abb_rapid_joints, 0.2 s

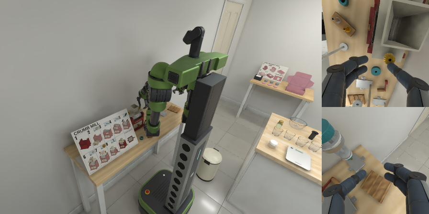R joints 57 -12 141 51 -99 80, 371 -469 197, 49 -41 -77, -64 -77 -1, 36, tips 0 -27 145, 12 26 146, -12 26 146. L joints -41 9 128 -27 -104 -148, 424 -17 192, 1 -4 -100, 100 8 0, 40, tips 0 33 147, 12 -23 147, -12 -24 147. Torso joints 712. Base. Camera -425 885 981, 50 -68 -53, -76 -64 11
T_ROB_R: MoveAbsJ [57.5,-11.7,141.3,50.7,-99.1,80.4], vmax, fine, tool0;
T_ROB_R: g_MoveTo 35.9;
T_ROB_R: Set_thumb [0.0,-27.3,145.3];
T_ROB_R: Set_index [11.5,25.9,146.4];
T_ROB_R: Set_middle [-11.5,25.6,146.3];
T_ROB_L: MoveAbsJ [-40.8,9.1,128.0,-26.9,-103.5,-148.2], vmax, fine, tool0;
T_ROB_L: g_MoveTo 39.7;
T_ROB_L: Set_thumb [0.0,33.5,146.8];
T_ROB_L: Set_index [11.5,-23.0,146.9];
T_ROB_L: Set_middle [-11.5,-23.7,146.9];
Set_torso [712.4];
Set_base [0.0,0.0,0.0];

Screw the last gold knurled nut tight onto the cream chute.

T_ROB_R: MoveAbsJ [57.4,-11.7,141.3,50.7,-99.0,80.4], vmax, fine, tool0;
T_ROB_R: g_MoveTo 35.8;
T_ROB_R: Set_thumb [0.0,-26.5,144.7];
T_ROB_R: Set_index [11.5,25.5,145.7];
T_ROB_R: Set_middle [-11.5,25.7,146.3];
T_ROB_L: MoveAbsJ [-39.9,9.7,127.1,-26.9,-103.3,-148.5], vmax, fine, tool0;
T_ROB_L: g_MoveTo 34.2;
T_ROB_L: Set_thumb [0.0,26.9,145.8];
T_ROB_L: Set_index [11.5,-22.7,146.6];
T_ROB_L: Set_middle [-11.5,-23.8,146.9];
